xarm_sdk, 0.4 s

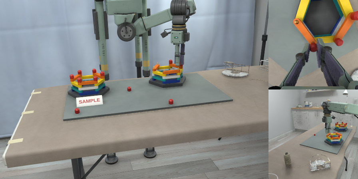R 634 181 128, 0 0 -100, -81 59 0, 16. Base. Camera 1828 -242 470, -92 16 -36, 18 98 -4
arm.set_servo_cartesian([633.9, 180.7, 128.1, -179.9, 0.0, -126.1])
arm.set_gripper_position(115)
base.move(0.0, 0.0, 0.0)

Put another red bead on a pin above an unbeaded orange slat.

arm.set_servo_cartesian([634.1, 180.2, 116.8, -179.9, 0.1, -126.1])
arm.set_gripper_position(2)
base.move(-0.2, -0.1, 0.0)
